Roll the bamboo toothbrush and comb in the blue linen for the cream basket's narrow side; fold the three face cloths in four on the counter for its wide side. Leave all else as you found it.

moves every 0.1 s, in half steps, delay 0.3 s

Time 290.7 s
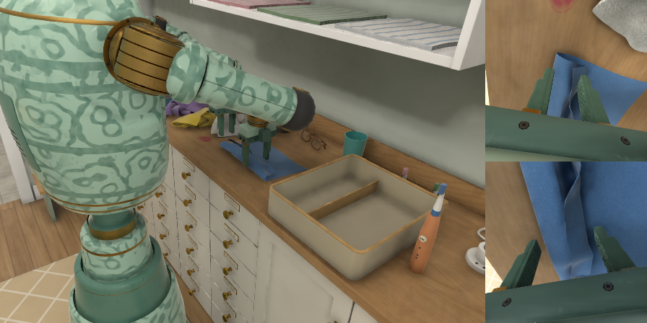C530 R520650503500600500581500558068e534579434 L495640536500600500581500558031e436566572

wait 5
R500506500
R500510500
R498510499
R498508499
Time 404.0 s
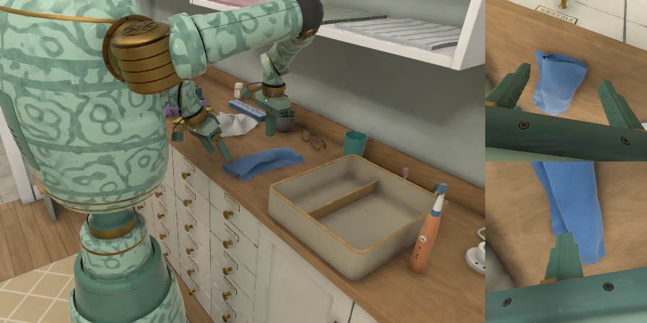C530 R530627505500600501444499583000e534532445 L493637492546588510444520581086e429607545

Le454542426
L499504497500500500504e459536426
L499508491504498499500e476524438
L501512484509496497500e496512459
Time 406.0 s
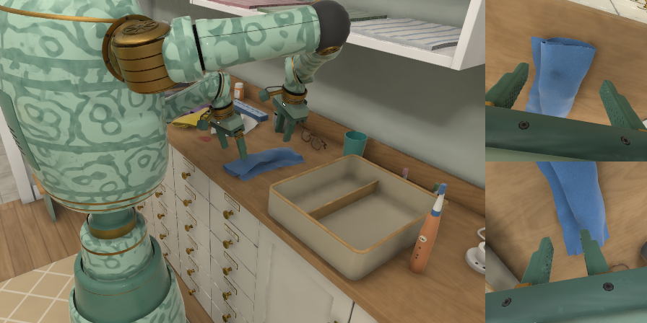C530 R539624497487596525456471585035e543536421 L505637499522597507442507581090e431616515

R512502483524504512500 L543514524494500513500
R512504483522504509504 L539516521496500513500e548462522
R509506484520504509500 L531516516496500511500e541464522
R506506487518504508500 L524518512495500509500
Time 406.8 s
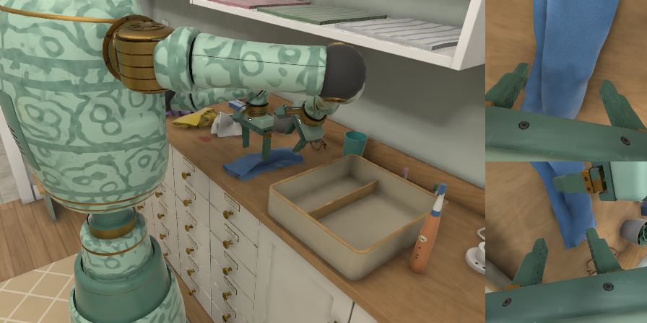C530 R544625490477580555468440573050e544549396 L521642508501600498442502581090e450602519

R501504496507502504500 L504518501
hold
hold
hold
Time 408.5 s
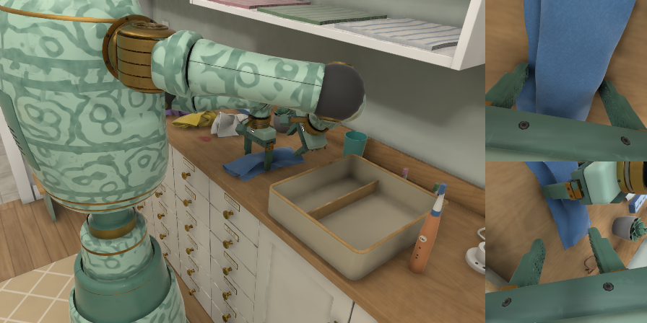C530 R545626488474574562472433569055e543553392 L522652509501600499442502581090e450602520

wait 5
L499500502500500500497
hold
L497500503500500500496
L496500507
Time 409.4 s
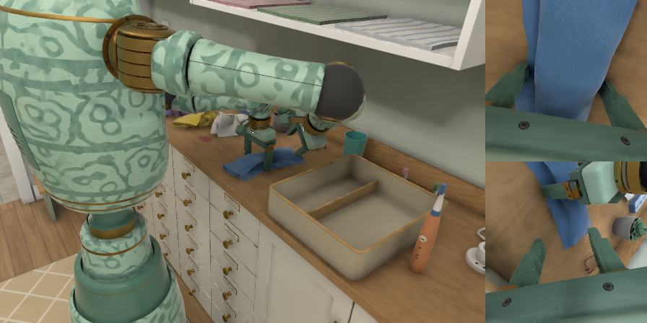C530 R545626488474574562472433569055e543553392 L522652509501600499442502582087e450602520

L495502509500500500496
L493504508
L493502508500500500496
L493502508
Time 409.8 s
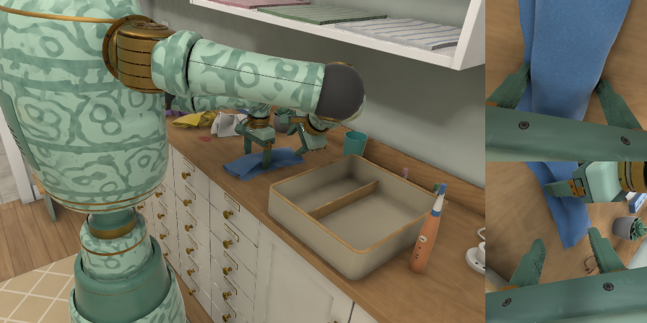C530 R545626488474574562472433569055e543553392 L521652510501600499442502582079e449603521

L495504509500500500496
L496504507
L496504505500500500496
L496504505
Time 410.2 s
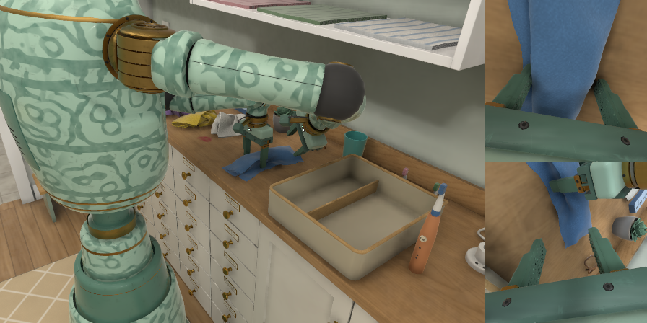C530 R545626488474574562472433569055e543553392 L520652512501600499442502582071e448604522

L496504505500500500496
L496506505
L496506505500500500496
hold
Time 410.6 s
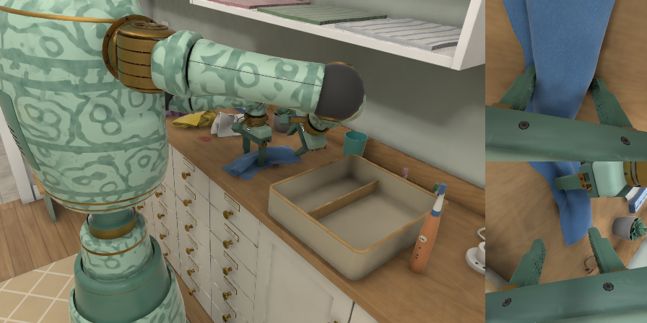C530 R545626488474574562472433569055e543553392 L519652513501600499442502582063e447605522

L497504503500500500496
hold
L499504502500500500496
hold
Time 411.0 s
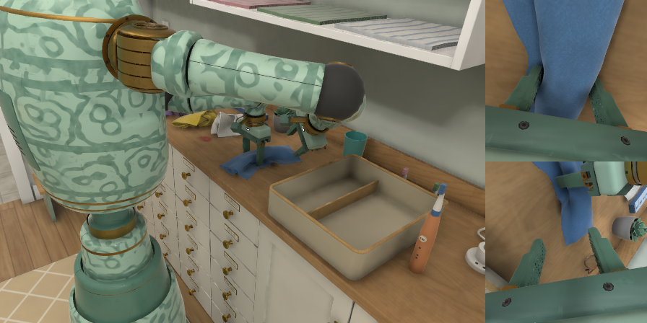C530 R545626488474574562472433569055e543553392 L518652514502600498442502582056e446605523

L500504500502500501496
hold
L500504500499500502496
hold
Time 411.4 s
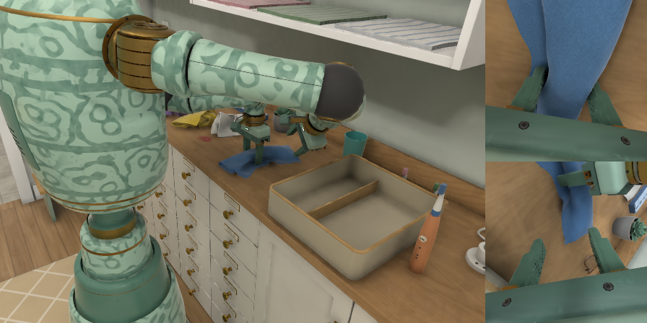C530 R545626488474574562472433569055e543553392 L518652514502600498442502582048e446605523

L500506500500500500496
hold
L497504501502500501496
hold
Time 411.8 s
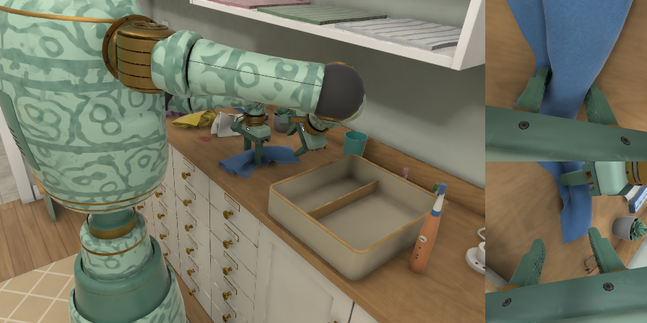C530 R545626488474574562472433569055e543553392 L518652514501600498442502582041e446605523

L500506500502500501496
hold
L500504500500500500496
hold
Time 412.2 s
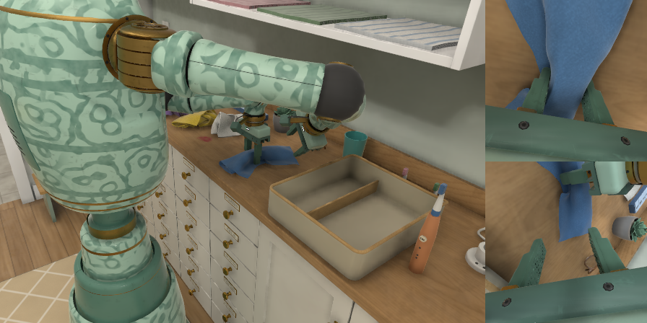C530 R545626488474574562472433569055e543553392 L518652514501600498442502582036e446605523

hold
hold
hold
hold
hold
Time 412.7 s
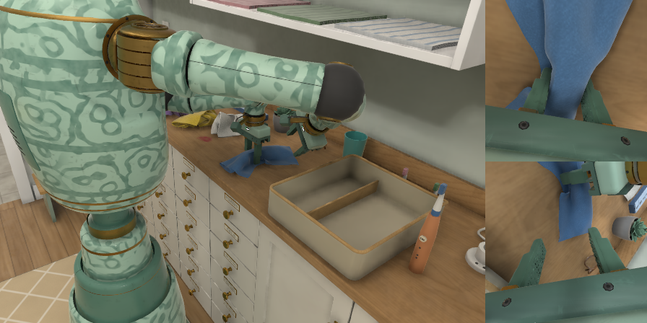C530 R545626488474574562472433569055e543553392 L518652514501600498442502582035e446605523

hold
hold
hold
hold
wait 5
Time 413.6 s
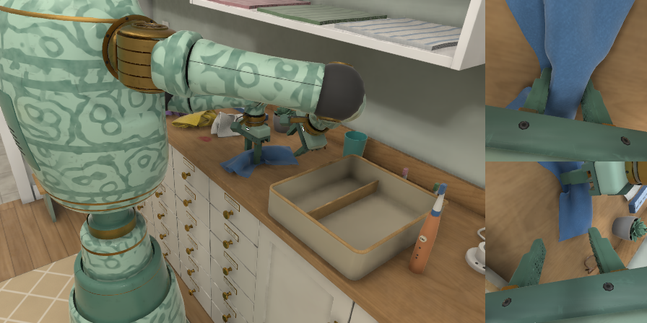C530 R545626488474574562472433569055e543553392 L518652514501600498442502582035e446605523

hold
hold
hold
hold
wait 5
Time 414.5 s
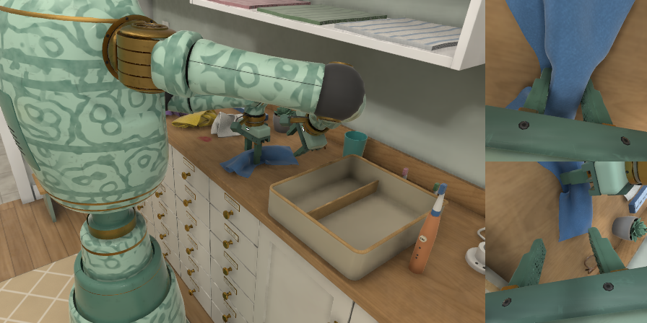C530 R545626488474574562472433569055e543553392 L518652514501600498442502582035e446605523

hold
hold
hold
hold
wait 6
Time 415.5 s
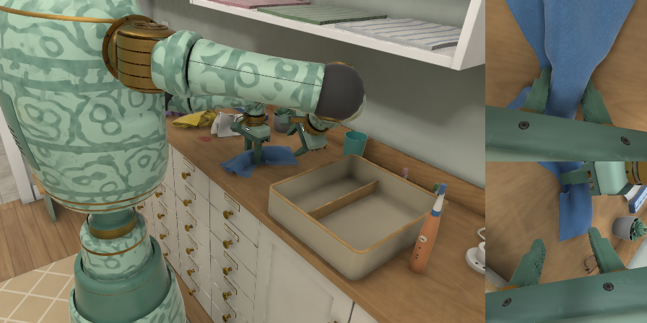C530 R545626488474574562472433569055e543553392 L518652514501600498442502582035e446605523

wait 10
L500502500497502497500
L500500500493504496500
L500498500488504492500
L500498500485506489500
L499496502481508488500
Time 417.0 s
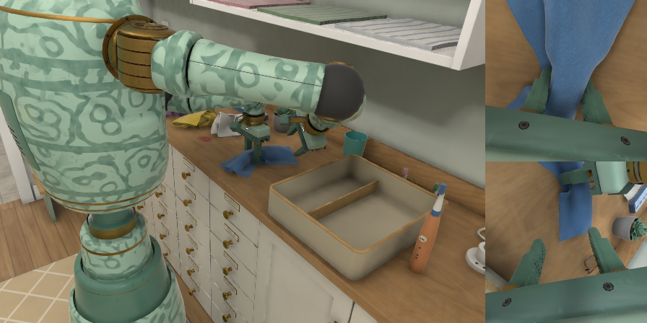C530 R545626488474574562472433569055e543553392 L518652514502600497443504582035e445605523

L499496502477508486500
L499498502475508486500
L500496500475510486500
L499496502477510486500
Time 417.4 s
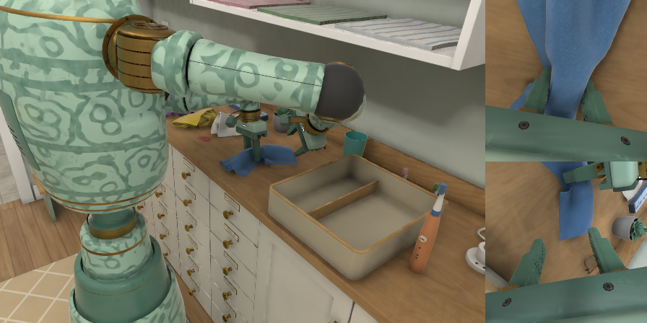C530 R545625488474574562472433569055e543553392 L518651514510598484448519583035e442607526

L499498502477510486500
L499498502476508488500
L499496502478508489500
L499498502480508489500
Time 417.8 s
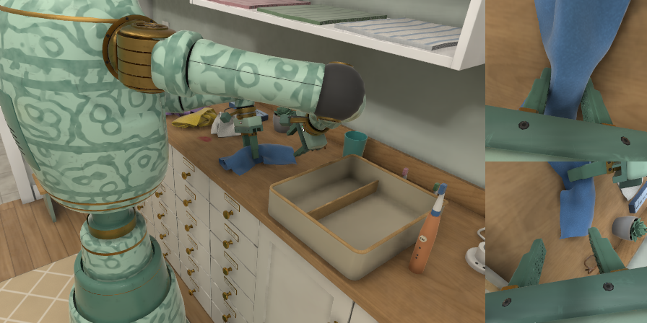C530 R545626488474574562472433569055e543553392 L518650515519591463459541581035e436610530

L499500502482506492500
L497500503485504495500
L497500501489504494500
L500500500493502496500
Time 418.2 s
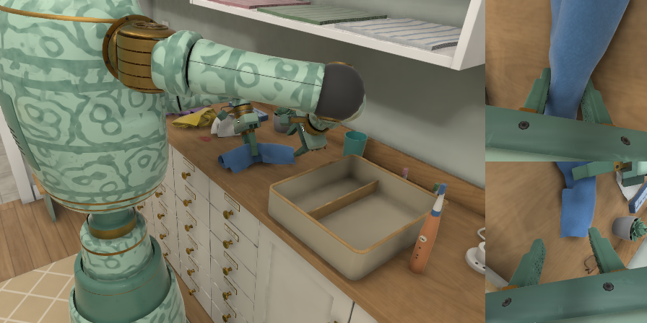C530 R545626488474574562472433569055e543553392 L518649515523583449467556576035e434610531

L500502500496502499500
L500502500
hold
hold
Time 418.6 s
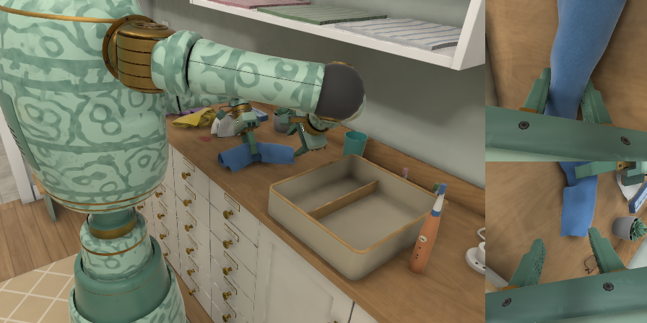C530 R545626488474574562472433569055e543553392 L517649515524579443470561573035e434610532

R494506506502500501500
R489510513504500501500
R488514517504500501500
R488516519506500502500
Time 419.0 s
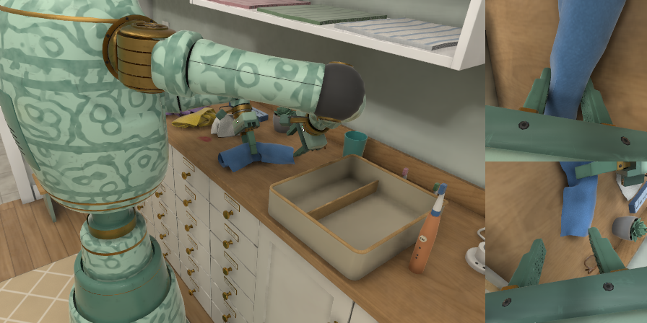C530 R545626489474574562472433568055e543554392 L518648515523579443470561573035e434610532

R485518520506500502500
R482518524508500502503
R481520527508500502500
R480524529508500502500
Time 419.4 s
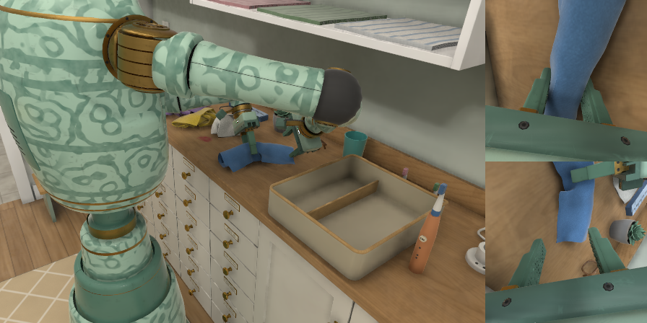C530 R542629493473571565473430566055e543557395 L518648515523579443470561573035e434610532

R478526531509500505500
R478526531510502503500
R480526529508502502500
R480524529506500502500
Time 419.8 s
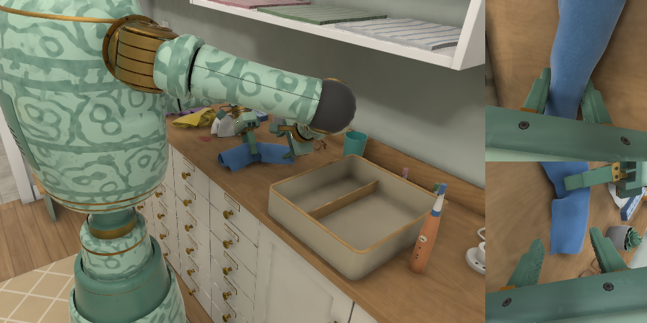C530 R538633499471567568474426562058e543562398 L518648515523579443470561573035e434610532

R483524526504500501500
R488522525
R491522522
R491518520
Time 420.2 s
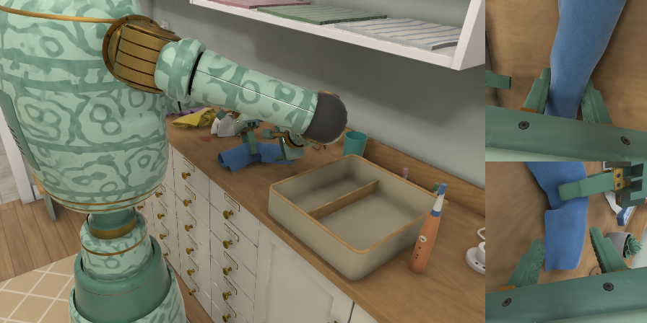C530 R533638505470563571476423559058e542569402 L518648515523579443470561573035e434610532

R494516517
R495514515
hold
R499504504
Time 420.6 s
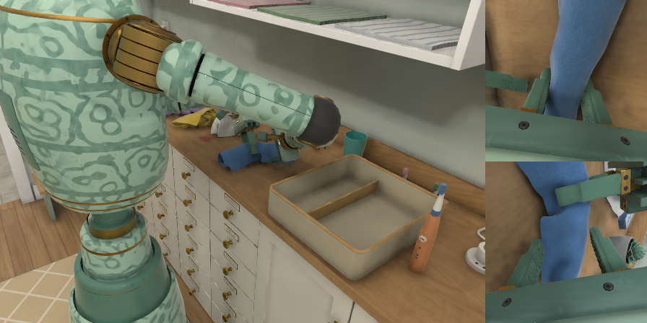C530 R531642510470563572476422558058e540573408 L518648515523579443470561573035e434610532

hold
hold
hold
R499504502
R498506506
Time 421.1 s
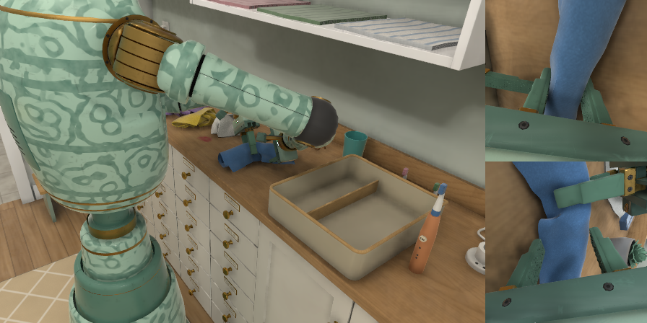C530 R531643512470563572476422558058e540574410 L518648515523579443470561573035e434610532

R498508508
R497508510
R494506511
R494506511
R495506509
